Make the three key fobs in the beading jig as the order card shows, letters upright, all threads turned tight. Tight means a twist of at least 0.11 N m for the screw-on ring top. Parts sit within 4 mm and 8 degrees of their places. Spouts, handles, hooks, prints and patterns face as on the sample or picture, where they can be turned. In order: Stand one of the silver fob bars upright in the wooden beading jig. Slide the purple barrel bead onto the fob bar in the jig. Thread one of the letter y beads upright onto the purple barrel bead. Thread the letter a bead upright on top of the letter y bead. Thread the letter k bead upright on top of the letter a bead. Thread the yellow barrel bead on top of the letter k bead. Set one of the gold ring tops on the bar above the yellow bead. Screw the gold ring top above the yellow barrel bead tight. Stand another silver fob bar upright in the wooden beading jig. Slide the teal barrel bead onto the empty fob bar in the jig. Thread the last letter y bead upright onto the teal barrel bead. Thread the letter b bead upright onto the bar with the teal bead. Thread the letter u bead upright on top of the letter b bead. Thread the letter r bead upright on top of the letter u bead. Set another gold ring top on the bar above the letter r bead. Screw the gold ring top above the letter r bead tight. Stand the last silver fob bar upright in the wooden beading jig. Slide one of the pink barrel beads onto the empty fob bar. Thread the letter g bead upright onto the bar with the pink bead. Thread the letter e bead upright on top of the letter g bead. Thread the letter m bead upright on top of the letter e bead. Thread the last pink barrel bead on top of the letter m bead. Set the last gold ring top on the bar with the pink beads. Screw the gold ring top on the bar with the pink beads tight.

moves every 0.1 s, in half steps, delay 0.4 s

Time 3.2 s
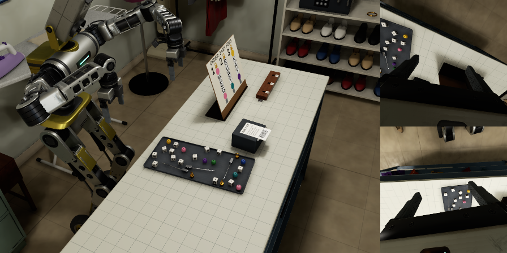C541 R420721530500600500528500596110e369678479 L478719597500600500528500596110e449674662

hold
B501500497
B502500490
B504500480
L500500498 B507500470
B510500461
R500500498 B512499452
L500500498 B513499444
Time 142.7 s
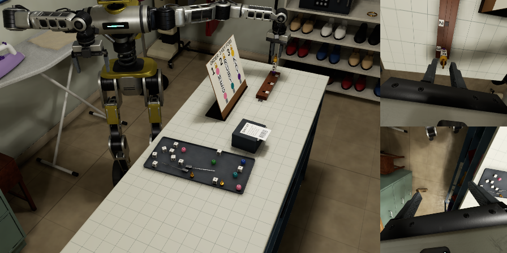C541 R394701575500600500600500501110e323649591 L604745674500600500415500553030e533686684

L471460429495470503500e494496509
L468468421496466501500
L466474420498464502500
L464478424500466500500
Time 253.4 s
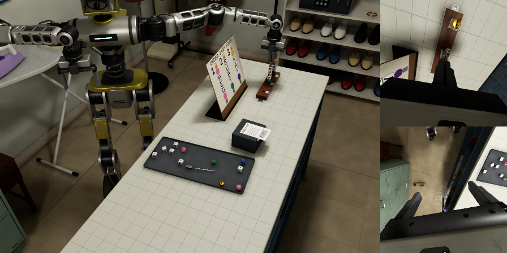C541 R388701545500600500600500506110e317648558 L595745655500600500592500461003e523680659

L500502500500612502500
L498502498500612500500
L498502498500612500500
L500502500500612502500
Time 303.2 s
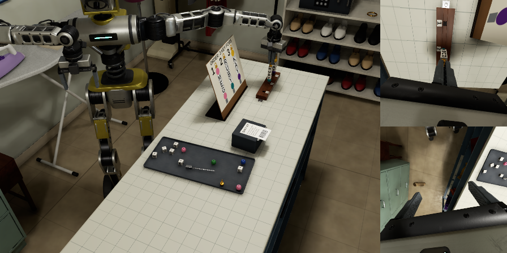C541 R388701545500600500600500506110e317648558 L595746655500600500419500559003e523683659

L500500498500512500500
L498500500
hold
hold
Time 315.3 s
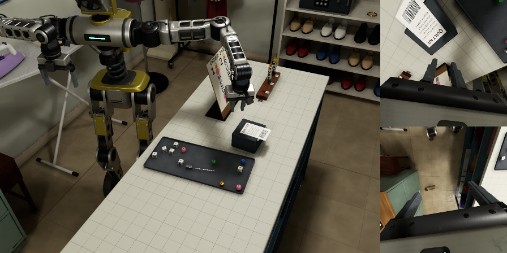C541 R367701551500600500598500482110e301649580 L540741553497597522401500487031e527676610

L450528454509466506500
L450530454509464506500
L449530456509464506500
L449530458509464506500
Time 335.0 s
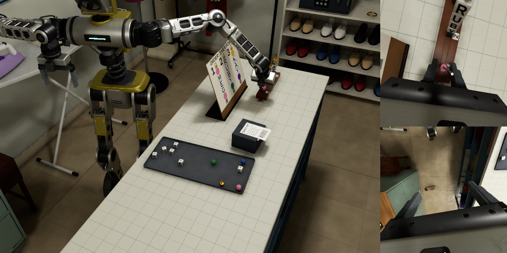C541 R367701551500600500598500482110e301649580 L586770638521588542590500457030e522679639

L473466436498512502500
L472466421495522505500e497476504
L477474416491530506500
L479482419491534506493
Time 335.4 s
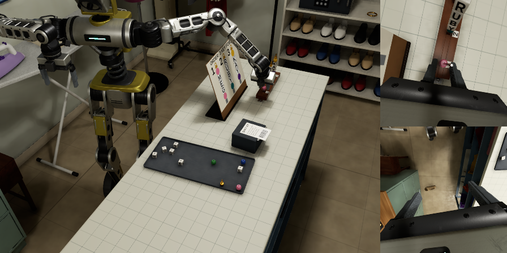C541 R367701551500600500598500482110e301649580 L585768635521588542590500456030e522677639

L476484420491536506500
L474484420492536509500e500496498
L474484424492536509500
L470486423492538509500
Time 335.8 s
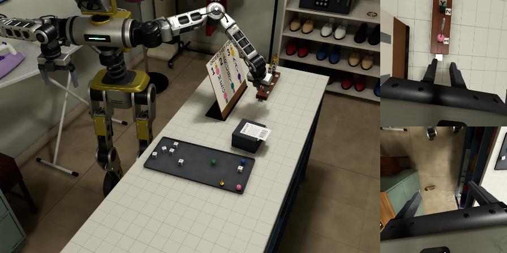C541 R367701551500600500598500482110e301649580 L580762618525591533581500441028e522671639

L467486427494538509500
L463486428494538509500e503504493
L460488431497536507500e503506493
L457488435497536507500e504504491
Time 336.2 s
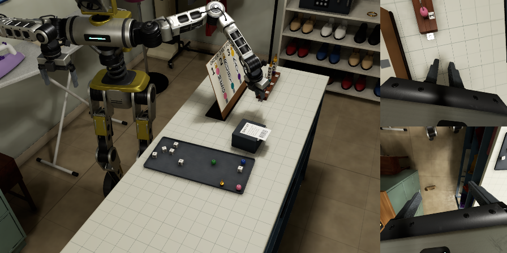C541 R367701551500600500598500482110e301649580 L574758601527594521561500421023e522670639

L453490436497538507500e504502489
L448494439497538507500e504502489
L446496441499538508500e505502487
L441496444499538508500e505504483
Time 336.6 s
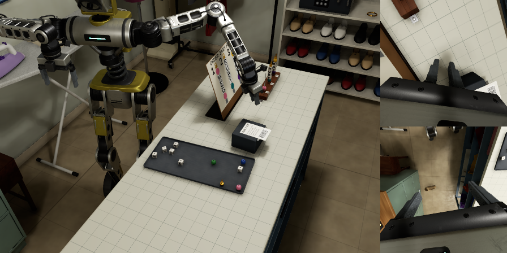C541 R367701551500600500598500482110e301649580 L566755585525596510537500407023e522670637

L437498447499538506500e505506483
L434502451501536504500
L432504452501538504500
L429506456501538504500
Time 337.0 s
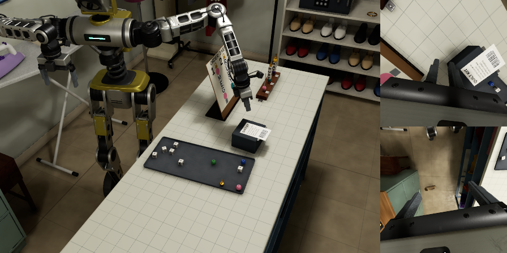C541 R367701551500600500598500482110e301649580 L554754572522598502509500400023e523670635

L425508457499538504500
L420510458499538504500
L418514462502538502500
L415516464502538502500e507516463
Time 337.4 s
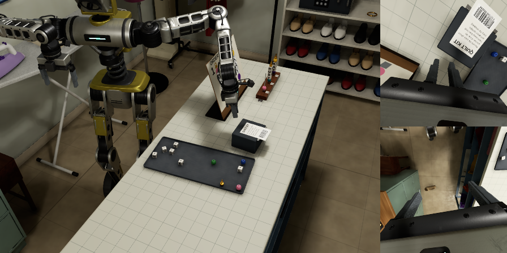C541 R367701551500600500598500482110e301649580 L540754561518598497480500402023e525671630

L413518465500538502500
L411518467500538502500
L408520470500538500500
L406522472500538500500
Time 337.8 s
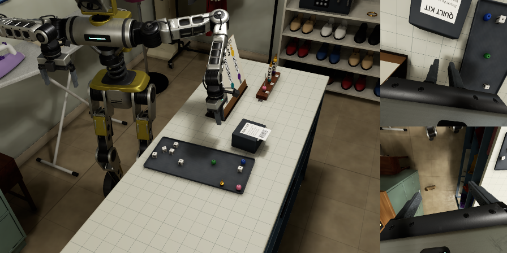C541 R367701551500600500598500482110e301649580 L522757553515599493453500412023e526672623

L404524472500538500500
L404526472500538500500
L401528475500538500500
L399528475498538500500
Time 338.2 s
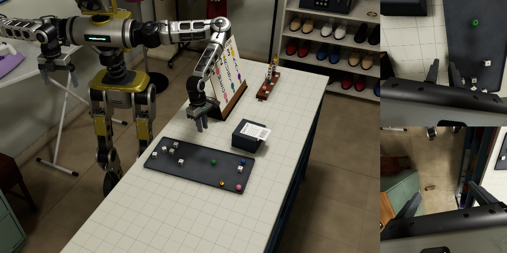C541 R367701551500600500598500482110e301649580 L503761546511599489430500429023e527676612

L399530477498538500500e471530415
L414526482498532500500e471526429
L439516486498522500500
L467510494500512500500
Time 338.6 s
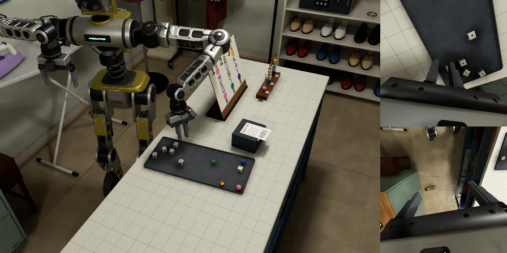C541 R367701551500600500598500482110e301649580 L481767540508599486412500452023e525682595

L486504497
hold
hold
L496514499500498502500
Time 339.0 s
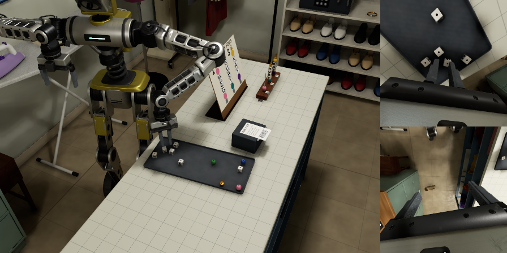C541 R367701551500600500598500482110e301649580 L465771536505599484404501471023e519688580

L493530497
L494536497500498500500
L498532500
L500520500
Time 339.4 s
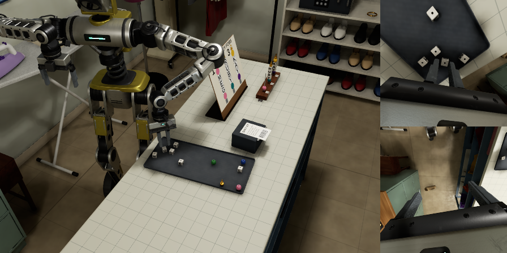C541 R367701551500600500598500482110e301649580 L464772536505599484404500472023e518689579

hold
hold
L500498500500500500487
hold
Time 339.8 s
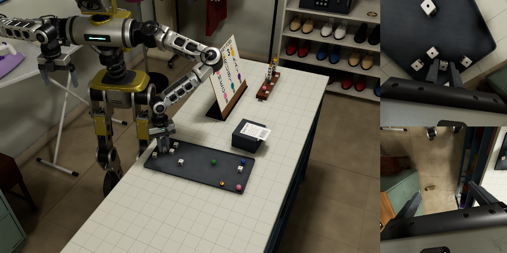C541 R367701551500600500598500482110e301649580 L463779536505599484404500471023e516692576

hold
hold
hold
L500500500500500500504
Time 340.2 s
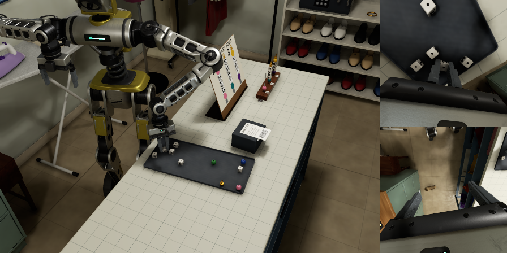C541 R367701551500600500598500482110e301649580 L463779535505599484404500471017e516692576

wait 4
L500484500
L502466500500498500500
L515456505500492500500
L533456510504486501500
L554468516506476503500
L569482521507468503500
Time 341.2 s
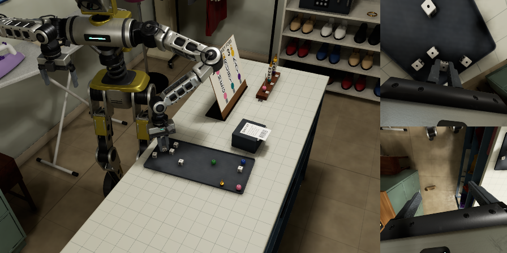C541 R367701551500600500598500482110e301649580 L463777535505599483404500471018e516692577

L579490525507464503500
L580492527506464503500
L582492532506464503500
L579492533506464503500
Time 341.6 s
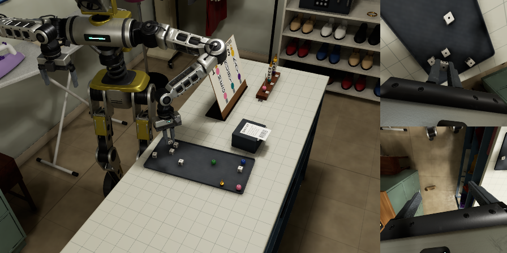C541 R367701551500600500598500482110e301649580 L472769538506599487409500458018e521687584

L579494535504464503500
L580494538504462503500e508482565
L580494542504462503500
L578496541502464502500
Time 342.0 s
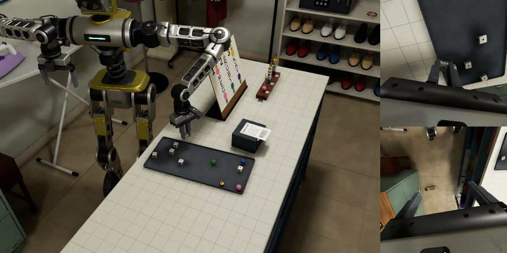C541 R367701551500600500598500482110e301649580 L489767544506600493424500435018e525681598

L577496545502464502500
L579496545502464502500
L576496549502464500500
L576496551500462500500
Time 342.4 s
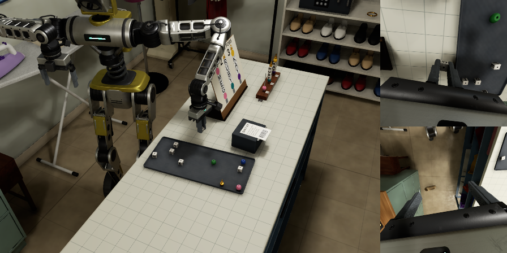C541 R367701551500600500598500482110e301649580 L506766553505600497446500416018e527676612

L573496553500462500500e491490549
L573496553500464500500
L571496554500464500500
L570496558500464498500
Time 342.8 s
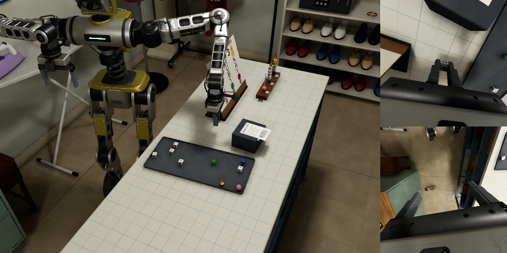C541 R367701551500600500598500482110e301649580 L523765563504600499470500404018e526671623

L568494558500462498500
L566492559500462498500e488496532
L564492561500464498500e488500530
L562492561501464496500e489498526
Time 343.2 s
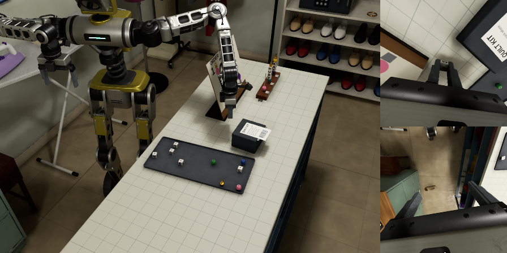C541 R367701551500600500598500482110e301648580 L539764575504600499498500400018e524669633

L560490560503464496500e492498519
L558488562503464496500e493498517
L555486563503462496500e493498515
L553484563503462496500e493498513
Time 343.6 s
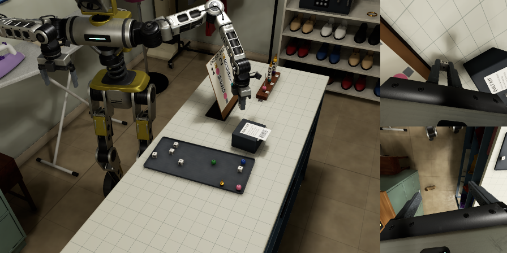C541 R367701551500600500598500482110e301649580 L553762588505600501526499403018e521668640

L549482562503464496500e493498513
L547480564503464494500
L543478563503464494500
L541476563505464497500
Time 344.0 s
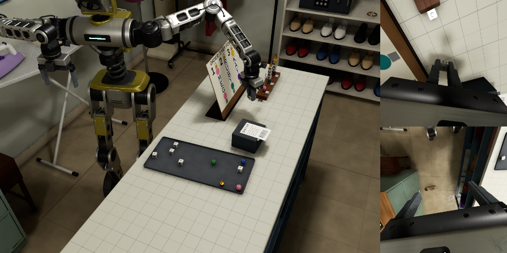C541 R367701551500600500598500482110e301649580 L565760602507600504552500415018e519667644

L537474560505464497500
L534472559505464497500
L530470559505464497500e497498504
L526470554505466497500e497500504
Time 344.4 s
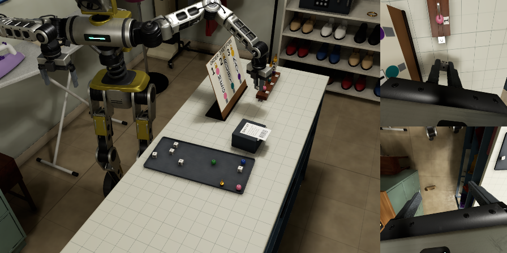C541 R367701551500600500598500482110e301649580 L575755616508599508573500432018e518667646

L519476540505474497500
L512484525502484498500
L504492511
L502498502500498500500
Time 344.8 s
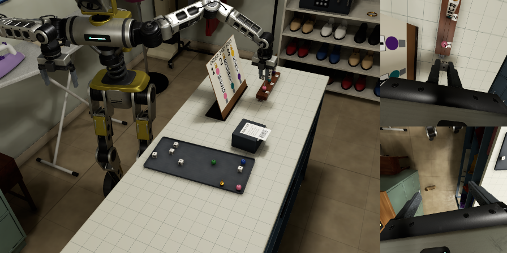C541 R367701551500600500598500482110e301649580 L582749629507599514589500454018e517666647

hold
hold
L506500513
L510502524
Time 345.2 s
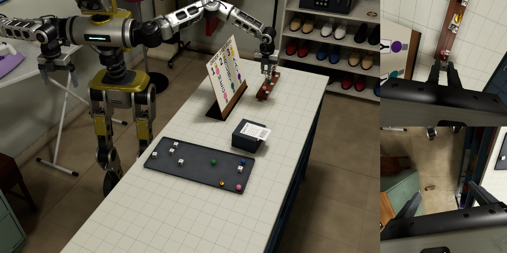C541 R367701551500600500598500482110e301649580 L584746633507599516593500464018e517665647

L507506518
L503508505
L502518500
L500528500
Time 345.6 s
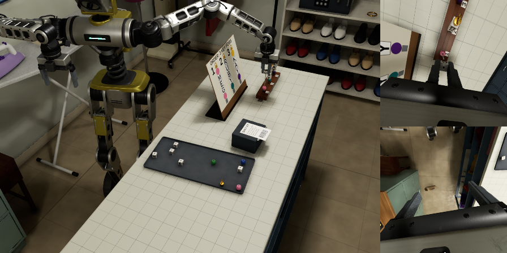C541 R367701551500600500598500482110e301649580 L585746635507598516593500464018e517665647

L500546500
L500560500
L500566500
L500560500
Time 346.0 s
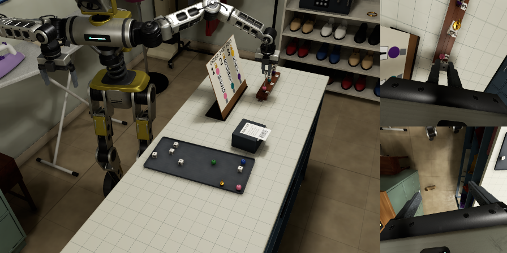C541 R367701551500600500598500482110e301649580 L586749637507599516593500464018e518667647

L500544498
L500526500
L500512500
hold
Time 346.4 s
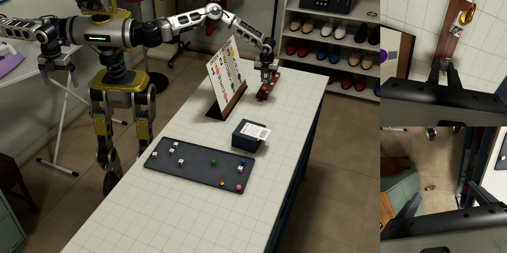C541 R367701551500600500598500482110e301649580 L586762637506599516593500464018e520674645

hold
hold
L500500500500500500513
hold
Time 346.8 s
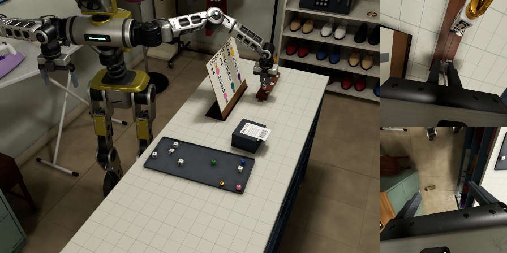C541 R367701551500600500598500482110e301649580 L586767637507598516593500464018e521678643

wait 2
L497494493
L492486480e497488506
L481478460500502500500
L469476437500508500500
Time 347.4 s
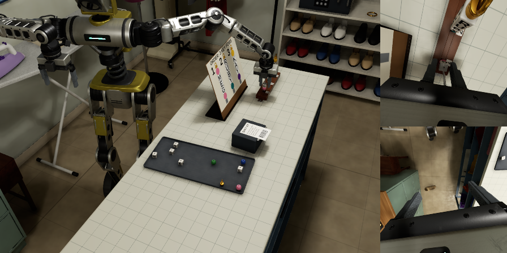C541 R367701551500600500598500482110e301649580 L586767637507598516593500464031e521678643

L454486420500516502500
L443504414500526502500e497472495
L437514415498532502500e499484496
L433516414495534503500e501490492
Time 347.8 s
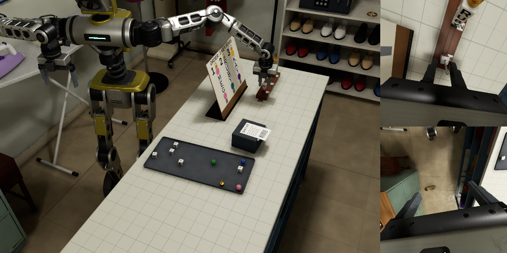C541 R367701551500600500598500482110e301648580 L584764632507598516593499464031e520675644

L430514416495534503500e505492487
L429512415495534503500
L426508417495536505500
L424506418497536506500
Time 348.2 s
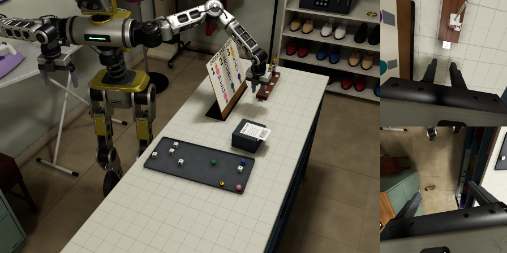C541 R367701551500600500598500482110e301649580 L572764614509599514585500448031e520669643

L423504420497534504500e508502477
L423504422497534504500e511512474
L423502422498534502500
L421502424500536500500
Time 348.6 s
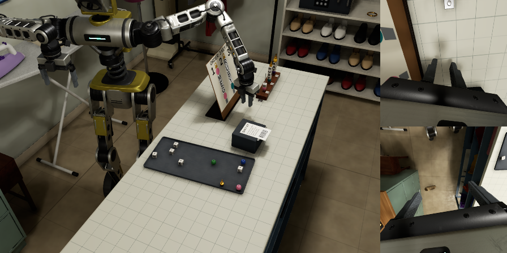C541 R367701551500600500598500482110e301649580 L557766596509599508569500427031e521667639

L421502424502534498500
L423502424501532496500
L425502425501532494500
L425504425501532492500e508534428
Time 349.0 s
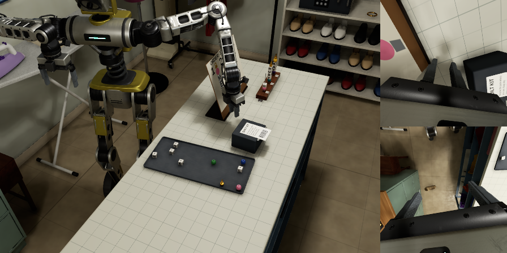C541 R367701551500600500598500482110e301648580 L540767579509599504547500412031e524668632

L425504423502532490500e503540421
L425504421500532488500
L427504421501530486500
L430506420499530484500
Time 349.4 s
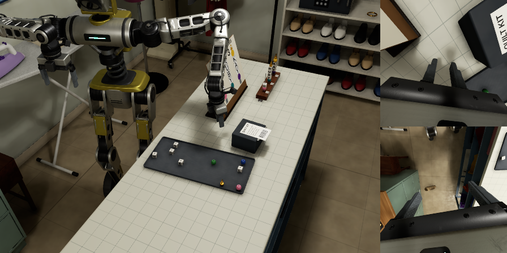C541 R367701551500600500598500482110e301648580 L523767562513599503524500403031e526672619

L430508418497530481500
L430508418498528479500
L432508418496526479500e452538401
L434508420494526478500e445528406
